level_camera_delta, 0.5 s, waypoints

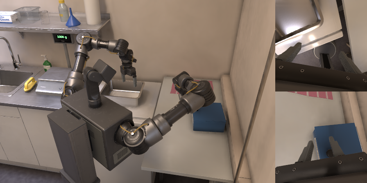R 324 922 1294, 42 79 44, 90 -41 -12, 46. L -91 842 1437, 5 100 -5, 67 -7 -74, 110. Base. Camera 1055, -2 54 84, 100 4 0

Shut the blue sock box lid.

R470422421482507520564 L499500500500500500501
